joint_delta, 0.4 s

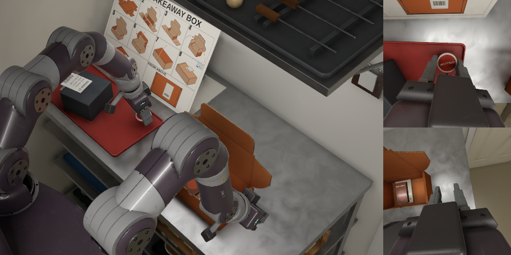R joints 2 13 37 118 -2 -26 1, 468 -198 159, 61 0 -79, 0 -100 0, 33. L joints 17 50 30 66 13 24 -37, 555 318 39, 21 -3 -98, -17 -99 -1, 47. Torso joints 803. Base. Camera -165 -621 1311, 46 47 -75, 71 -71 0

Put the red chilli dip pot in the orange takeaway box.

R500501500498500501500500 L453358518614474506570498 B500500500
